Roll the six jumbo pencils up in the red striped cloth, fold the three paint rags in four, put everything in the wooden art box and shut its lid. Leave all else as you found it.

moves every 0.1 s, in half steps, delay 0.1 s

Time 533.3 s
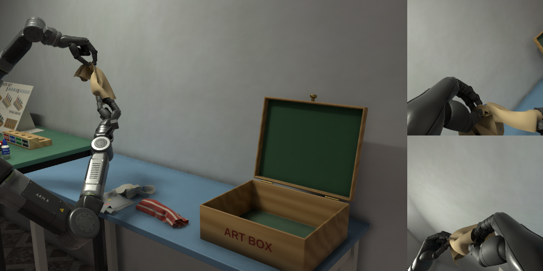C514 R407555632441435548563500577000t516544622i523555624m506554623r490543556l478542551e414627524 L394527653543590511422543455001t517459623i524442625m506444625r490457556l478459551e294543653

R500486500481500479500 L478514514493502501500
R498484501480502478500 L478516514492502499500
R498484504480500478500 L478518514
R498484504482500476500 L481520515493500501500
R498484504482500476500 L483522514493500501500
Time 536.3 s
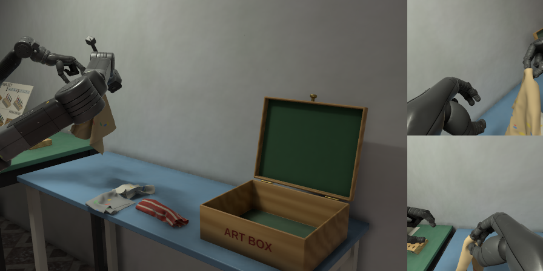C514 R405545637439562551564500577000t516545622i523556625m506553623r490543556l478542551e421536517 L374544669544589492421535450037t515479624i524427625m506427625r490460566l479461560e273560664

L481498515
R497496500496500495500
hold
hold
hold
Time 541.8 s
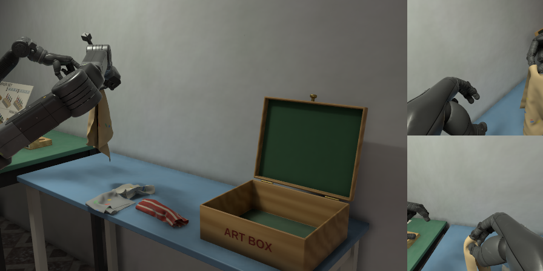C514 R405545637443567547564500577000t516545622i523556625m506553623r490543556l478542551e420533518 L372544671544589492421535450045t515483624i524423625m506423625r490460566l479461560e272561664

hold
hold
hold
hold
hold
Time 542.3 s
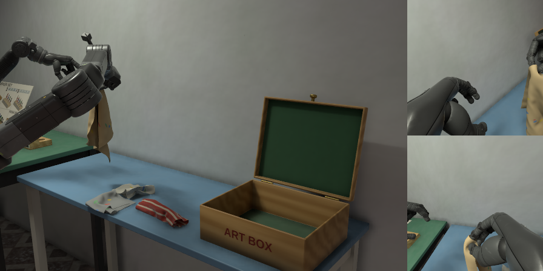C514 R405545637443567547564500577000t516545622i523556625m506553623r490543556l478542551e420533518 L372544671544589492421535450045t515483624i524423625m506423625r490460566l479461560e272561664

hold
hold
hold
hold
hold
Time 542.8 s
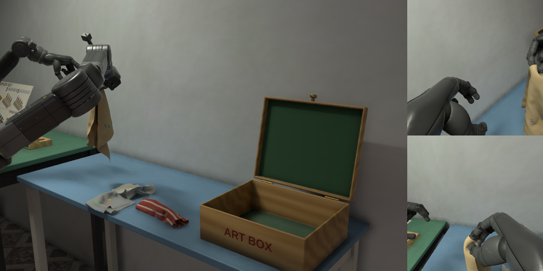C514 R405545637443567547564500577000t516545622i523556625m506553623r490543556l478542551e420533518 L372544671544589492421535450045t515483624i524423625m506423625r490460566l479461560e272561664

hold
hold
hold
hold
hold
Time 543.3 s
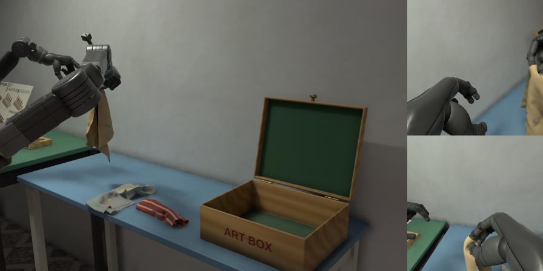C514 R405545637443567547564500577000t516545622i523556625m506553623r490543556l478542551e420533518 L372544671544589492421535450045t515483624i524423625m506423625r490460566l479461560e272561664

hold
hold
hold
hold
hold
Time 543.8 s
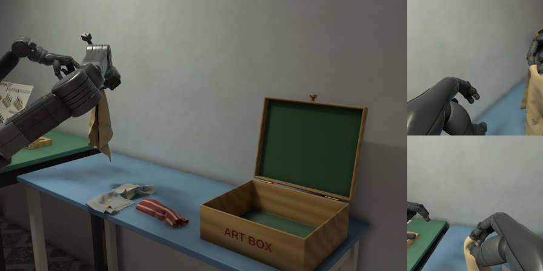C514 R405545637443567547564500577000t516545622i523556625m506553623r490543556l478542551e420533518 L372544671544589492421535450045t515483624i524423625m506423625r490460566l479461560e272561664

hold
hold
hold
hold
hold
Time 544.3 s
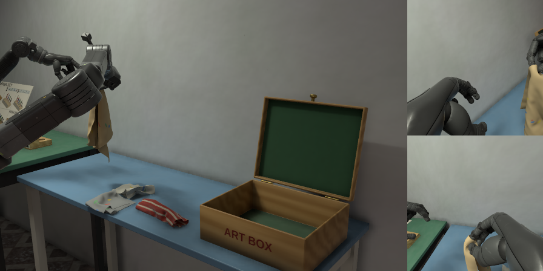C514 R405545637443567547564500577000t516545622i523556625m506553623r490543556l478542551e420533518 L372544671544589492421535450045t515483624i524423625m506423625r490460566l479461560e272561664

hold
hold
hold
hold
hold
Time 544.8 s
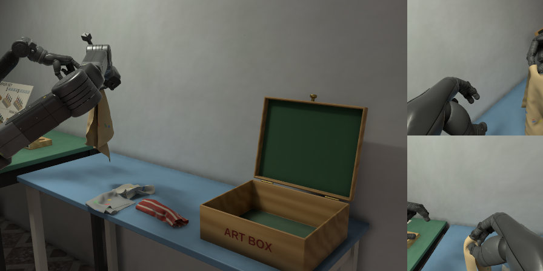C514 R405545637443567547564500577000t516545622i523556625m506553623r490543556l478542551e420533518 L372544671544589492421535450045t515483624i524423625m506423625r490460566l479461560e272561664

hold
hold
hold
hold
hold
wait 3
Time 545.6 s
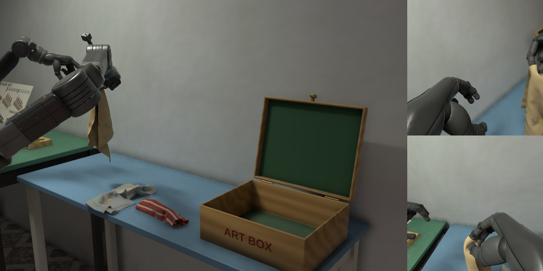C514 R405545637443567547564500577000t516545622i523556625m506553623r490543556l478542551e420533518 L372544671544589492421535450045t515483624i524423625m506423625r490460566l479461560e272561664

hold
hold
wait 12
R499496496500496500500 L494504499494500499500
R499496496500492500500 L491512502489498496500i500501500
R501496494500486500500 L488522504482496494500
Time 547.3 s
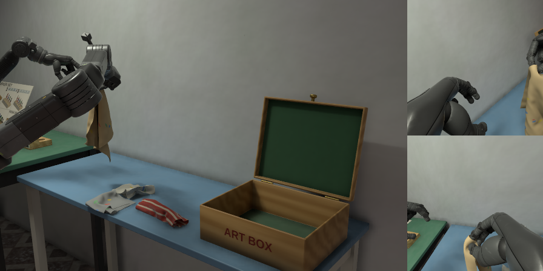C514 R405545637442567546563500578000t516545622i523556625m506553623r490543556l478542551e421534519 L372545671545589489421534449045t515483624i524423625m506423625r490460566l479461560e271562664

R498496494500482500500 L486528505477496493500t500499500m500501500
R499496493500482500500 L486532505474496492500
R498496491500482500500 L485532504475496491500m501500500
R499494493502480499500 L485532504475496491500m500501500
R498492491502480499500 L484532505474496492500t500499500i500501500
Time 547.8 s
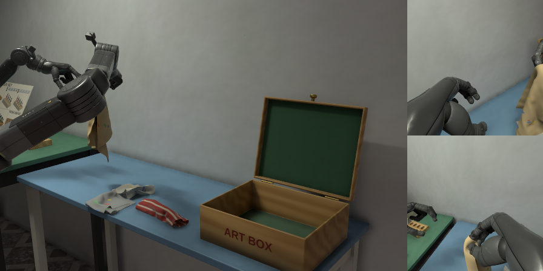C514 R405544635436567537551500586000t516545622i523556625m506553623r490543556l478542551e423539521 L369552672551582475425528440043t515482624i524424625m507424625r490460566l479461560e264571666

R499494493500480500500 L485532504474496492500
R499496493500480500500 L485534504475496491500
R498496494500480500500 L490532500475498491500
R497494492500482500500 L492532499475496491500i500501500
R498494491500482500500 L497532492475496491500t501495499i500503499m500502499r500500499l500500499
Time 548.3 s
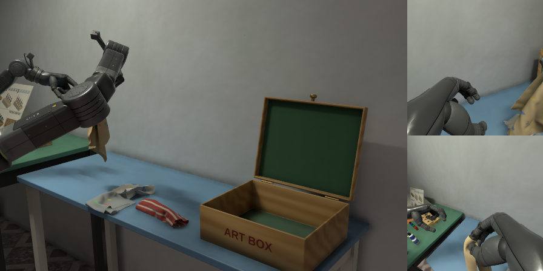C514 R405544634431567527536500593000t516545622i523556625m506553623r490543556l478542551e424542525 L366560673557572461429520433042t515482624i524425625m506425625r490460566l479461560e259578666

R498496491500482500500 L499532488475496491500t500499500i500501500m500501500r499500500l500499500e478528497
R499494493501480502500e497504522 L505530484477498490500l500499500
R499496493500480500500 L508528481480498488500m500499500l500500501
R499494493500480500500 L512526476483498488500m500501500
R497496492500480500500 L515528471483496488500t500499500i500501500m500500501r501500500
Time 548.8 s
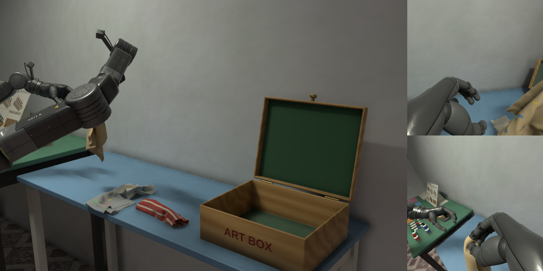C514 R405543631427567514519500598000t516545622i523556625m506553623r490543556l478542551e424544531 L368568669565556449432512427039t515480624i524426625m506426625r489460566l478461560e253587664

R498494491500480500500e497516532 L518526468482496486500m500501500
R498496491500482500500e499518534 L520526467482498486500l501500500
R499494493500482500500e495514532 L521526468482498486500m500501500
R499494493500480500500 L521526466483498488500
R497494492500480500500 L521526466482496486500
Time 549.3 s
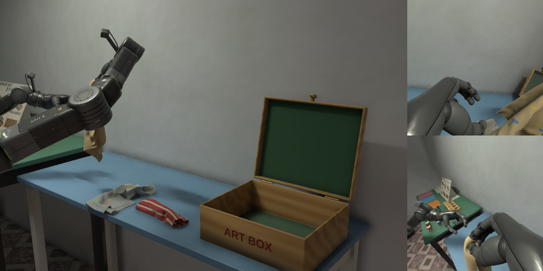C514 R405542630426567503504500600000t516545622i523556625m506553623r490543556l478542551e423547537 L372574663571541443435508424038t515480624i524427625m506427625r490460566l479461560e253594663

R497496492500480500500e488510537 L521528466480496488500i500501500
R497496492500482500500 L521528468480496488500
R498496494500482500500 L521526468483498488500
R498494491500482500500 L518524468486498488500
R497496492500484500500 L515520471487498490500m500501500
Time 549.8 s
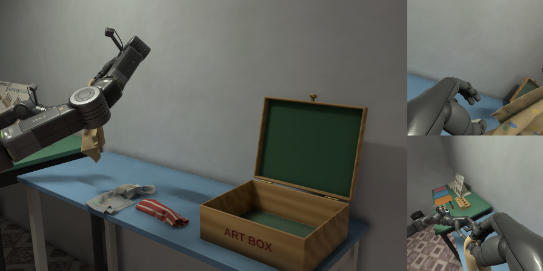C514 R405541628426567491488500599000t516545622i523556625m506553623r490543556l478542551e420547545 L378580655576524440438503422037t515480624i524428625m506427625r490460566l479461560e254603661

R498496494500488500500 L511514479488498491500t500499500
R498496497500492500500 L508510484491498495500
R498496497 L504506492
hold
hold
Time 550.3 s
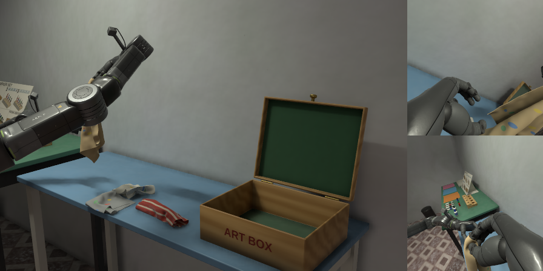C514 R405541627427567484479500598000t516545622i523556625m506553623r490543556l478542551e417547550 L381584650579514440439500421036t515479624i524428625m506428625r490460566l479461560e257610659

hold
hold
hold
L500498497
hold
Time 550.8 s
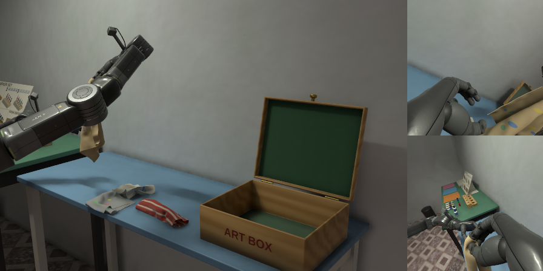C514 R405541627427567484479500598000t516545622i523556625m506553623r490543556l478542551e417547550 L381584650579514440439500421036t515479624i524428625m506428625r490460566l479461560e257610659

hold
hold
hold
hold
hold
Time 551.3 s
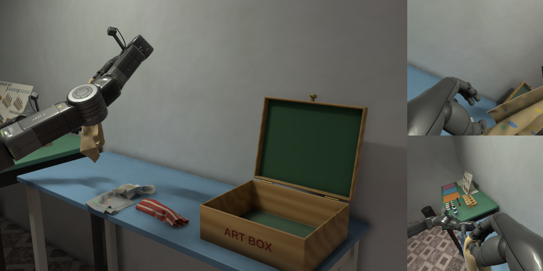C514 R405541627427567484479500598000t516545622i523556625m506553623r490543556l478542551e417547549 L382584650579514440439500421036t515479624i524428625m506428625r490460566l479461560e257610659

hold
hold
hold
L505496496
L511494494
L518490491t500494499i499503499m500503499r500500499l500500499
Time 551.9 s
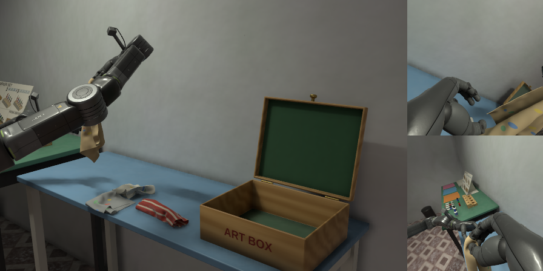C514 R405541627427567484479500598000t516545622i523556625m506553623r490543556l478542551e417547550 L382584650579514440439500421036t515479624i524428625m506428625r490460566l479461560e257610659

L523490487t500498500i500502500m500502500r499500500
L525490483t500497500i500502500m500502500
L525492483t501492499i500504500m500504499r500500497l500500498
L522494483t500498500i500501500m500501500r501500500l500500501
R498498497 L521496481t500493498i500504499m500504499r500499499l500500499e526502498
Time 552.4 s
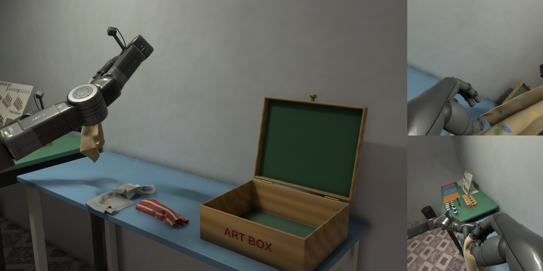C514 R405541627427567484479500598000t516545622i523556625m506553623r490543556l478542551e417547550 L388582647579514440439500421024t516472624i524432625m506432625r490460565l479461558e264611658

L521498478t499504501i500499501m500499501r500500502l500500501e525504496
L521500478t499503501i500499501
L518500481i500499500m500499500r500500501
L515500483m500501500
L513498487i500501500
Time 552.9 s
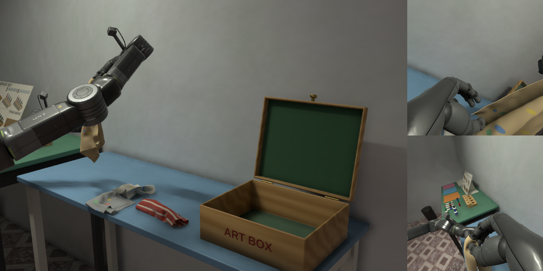C514 R405541627427567484479500598000t516545622i523556625m506553623r490543556l478542551e418547549 L394582642579514440439500421026t515474624i524432625m506432625r490460566l478461559e272613657

L508498491
L504498495
hold
hold
Lt500497500i500503500m500503500
Lt501494499i500503499m500502499
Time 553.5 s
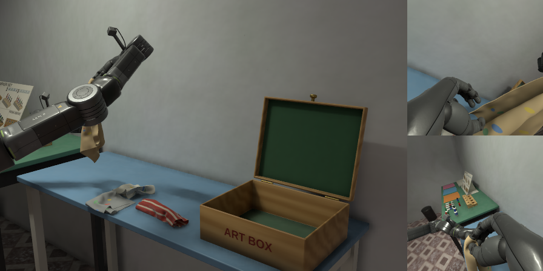C514 R405541627427567484479500598000t516545622i523556625m506553623r490543556l478542551e418547549 L395583641579514440439500421026t515474624i524433626m506433625r490460566l478461559e273613657

Lt500498500i500502500m500502500
hold
Lt500499500i500502500m500502500
Li500501500m500501500
Lt501491498i499505499m500504499r500500498l500500499
Lt500499500i500501500m501500500r499500500l501500500
Lt500493498i500504499m500504499r500500499l501500499
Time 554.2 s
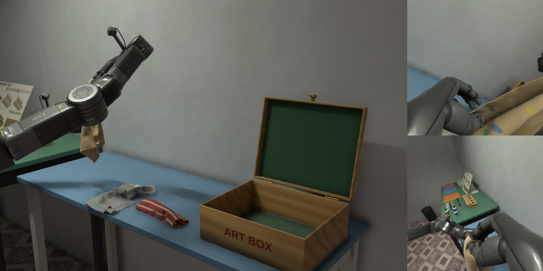C514 R405541627427567484479500598000t516545622i523556625m506553623r490543556l478542551e418547549 L395583641579514440439500421013t516466623i523439625m506438625r490460565l478461559e273613657

Lt499503501i501499500m500500501r500500501l500500501
Lt500497499i500502499m500502499r500500499l500500499
Lt500503502i500500501m500501501r500500501l500500501
Lt500499500i499500500m500501500
Lt501491497i499504499m500505498r500500498l500500499
Lt500497500i500504500m500504500r500500501l501500500
Lt500499500i501500500m500501500r500499500
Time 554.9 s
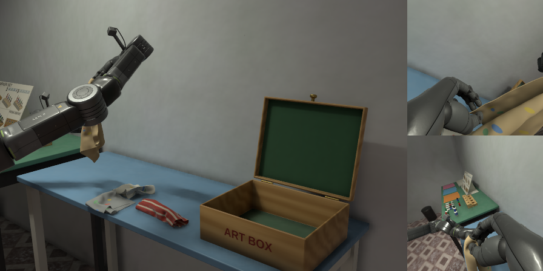C514 R405541627427567484479500598000t516545622i523556625m506553623r490543556l478542551e418547549 L395583641579514440439500421003t516461622i523442624m506443624r490460565l478461559e273613657

Lt500494498i500502499m500502499r500499499l500500499
Lt501484494i499507497m499507496r500500497l500500497
Lt502483494i498508498m499508497r500500497
Lt502487495i499507498r500500497l501499497
Lr500500497
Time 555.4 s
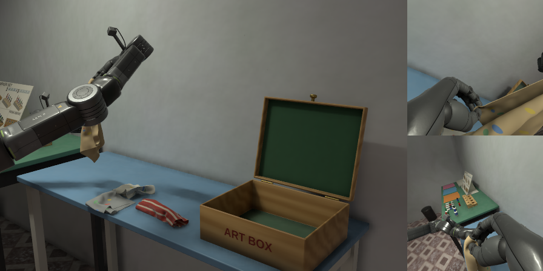C514 R405541627427567484479500598000t516545622i523556625m506553623r490543556l478542551e418547549 L395583641579514440439500421000t515456622i523444624m506446624r490459562l479461556e273613657

Lt502486494i499508497m500507497r500500497l501499498
Lr500500497l500500498
Ll500500498
Lr500499497l500500498
Ll500499498
hold
